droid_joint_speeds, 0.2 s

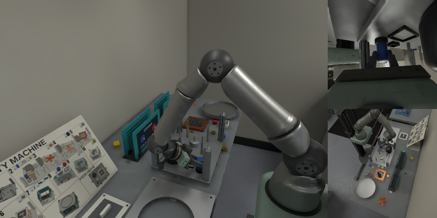R joints -1 41 8 112 -30 79 -11, 378 -53 66, -60 -52 -61, 65 -76 0, 31. Torso joints 511. Base. Camera 188 627 671, 41 -80 -44, -90 -43 -5

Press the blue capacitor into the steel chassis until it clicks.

[-0.01, 0.08, -0.01, -0.02, -0.01, -0.05, 0.03, 0.81, -0.001, 0.000, 0.000, 0.00]
